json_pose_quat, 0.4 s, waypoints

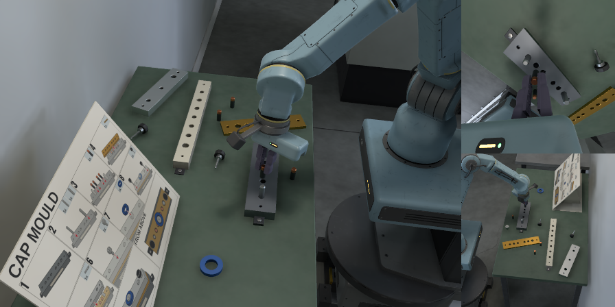R 457 282 88, 8 15 -98, 87 -50 -1, 10. Camera 470 983 724, 6 -75 -66, -99 -12 5
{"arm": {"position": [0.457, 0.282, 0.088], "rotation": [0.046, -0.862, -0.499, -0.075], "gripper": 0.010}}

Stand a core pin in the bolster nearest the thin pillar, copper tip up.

{"arm": {"position": [0.453, 0.282, 0.065], "rotation": [0.046, -0.861, -0.501, -0.075], "gripper": 0.000}}
